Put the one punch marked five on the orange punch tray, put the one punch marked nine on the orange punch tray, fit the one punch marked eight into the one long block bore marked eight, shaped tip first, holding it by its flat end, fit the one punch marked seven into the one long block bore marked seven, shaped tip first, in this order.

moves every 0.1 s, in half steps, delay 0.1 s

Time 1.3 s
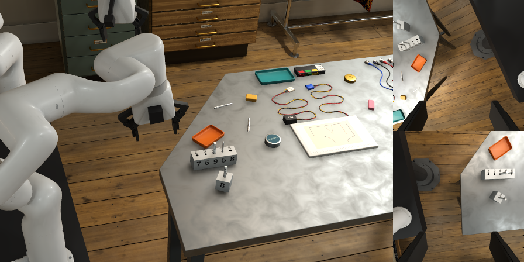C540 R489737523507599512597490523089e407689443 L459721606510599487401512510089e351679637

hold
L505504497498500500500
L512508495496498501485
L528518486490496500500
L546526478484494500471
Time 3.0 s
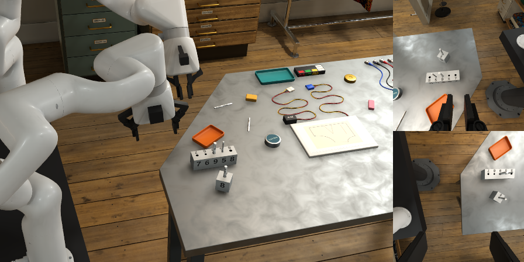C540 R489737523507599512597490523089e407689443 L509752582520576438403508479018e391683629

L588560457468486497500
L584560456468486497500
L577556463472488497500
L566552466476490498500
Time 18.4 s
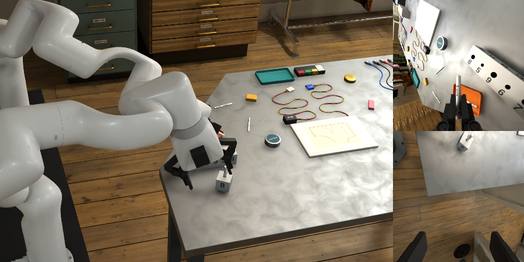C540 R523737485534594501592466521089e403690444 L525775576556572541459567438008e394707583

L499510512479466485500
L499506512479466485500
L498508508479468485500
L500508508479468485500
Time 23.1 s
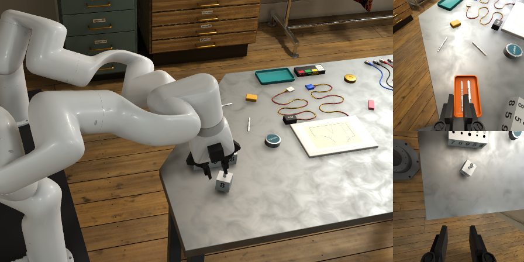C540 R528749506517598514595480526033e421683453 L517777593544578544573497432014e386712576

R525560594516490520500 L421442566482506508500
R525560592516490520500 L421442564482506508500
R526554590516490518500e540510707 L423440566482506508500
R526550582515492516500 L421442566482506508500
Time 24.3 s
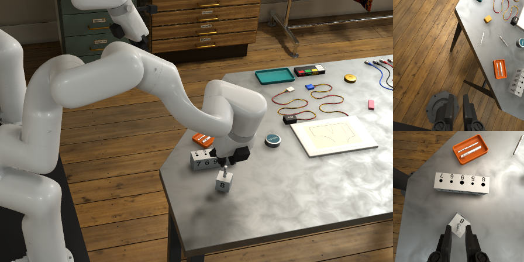C540 R537772539488594532594500535021e443686507 L471743631537593506565479427014e345688602

R500500500 L472474522e497510485
L488486509e502504490
hold
hold
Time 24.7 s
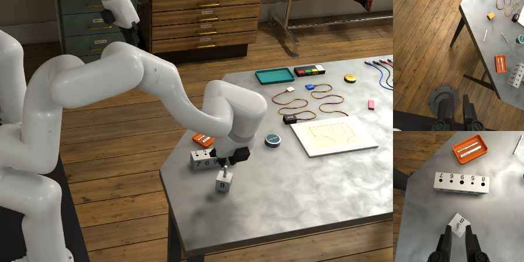C540 R537772539488594532594500535021e443686507 L464737635535594501564477427014e343690598

hold
hold
hold
R500508500
R500516500
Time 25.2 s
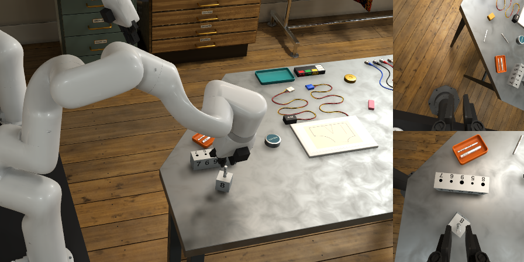C540 R537772539488594532594500535021e443686507 L464737636534594501564477427014e343690598

R500530500
R500534500
R500532498
R500524500
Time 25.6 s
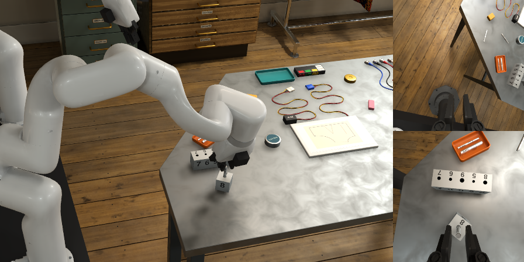C540 R537777539488594532594500535021e444687508 L464737636535594501564477427014e343690598

R500514500
R500506500
hold
hold
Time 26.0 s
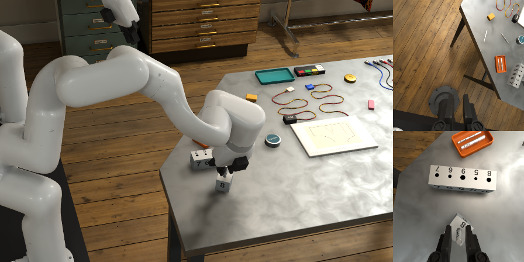C540 R537780539488594532594500535021e444687509 L464737636535594501564477427014e343690598

R500500500500498500478
hold
R500500500500500500500
hold
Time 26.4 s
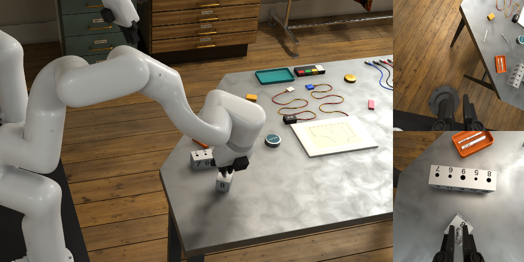C540 R537780539488594532593500536007e445687509 L464737636534594501564477427014e343690598

hold
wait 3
R500486500
R500472500
R502452500
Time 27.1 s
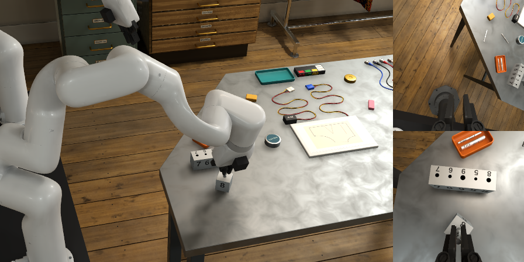C540 R537780539488594532593500536006e444687509 L464737636534594501564477427014e343690598

R500444500e489492487
R500440500
R501446506
R506462534500508502500
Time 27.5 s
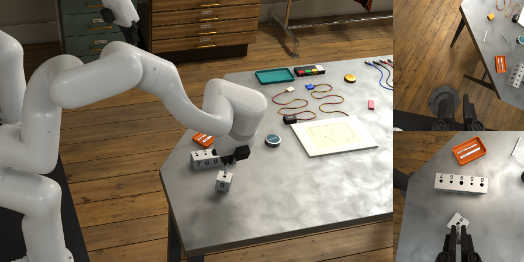C540 R537769539488594533594500535006e442685506 L464737636534594501564477427014e343690598

R513478567500518500500
R516502596500524500500
R519512601500526500500e506526553
R520520591500526500500
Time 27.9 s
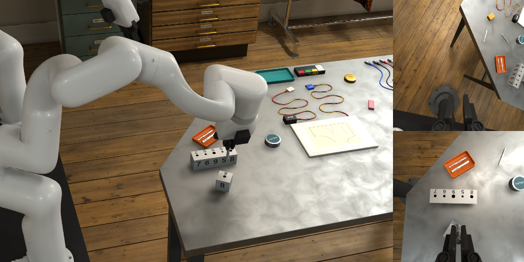C540 R539765550491594533597500526006e442686509 L464737636534594501564477427014e343690598

R515526577500522500500
R510524552502514499500
R508522529502508499500
R504516509
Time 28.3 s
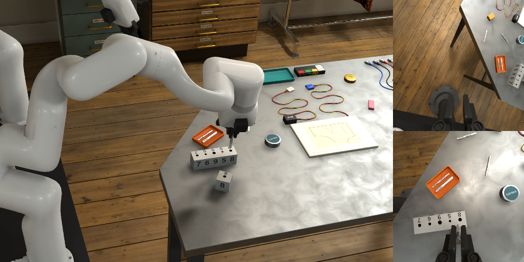C540 R542769567496594534599501511006e444692518 L464737636535594501564477427014e343690598

R502512500
R500506500
hold
hold
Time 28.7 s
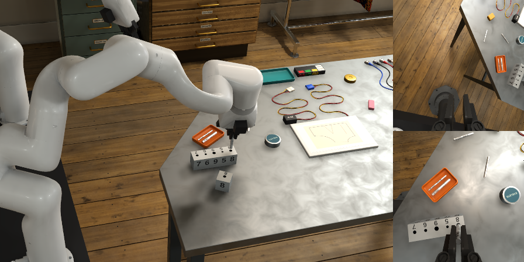C540 R543771567496594535599500510006e444692519 L464737636535594501564477427014e343690598

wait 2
R499502498498500500500
R499506498
R498510500
R500512500
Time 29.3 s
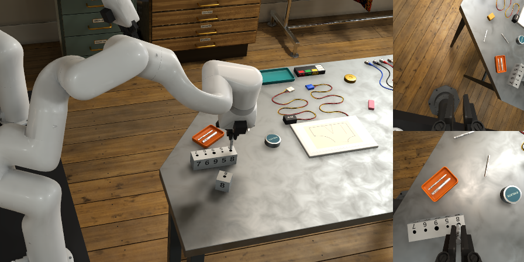C540 R543772567497594534599500510006e444692519 L464737636534594501564477427014e343690598

R500512500
R502510500
R500512500
R500514500
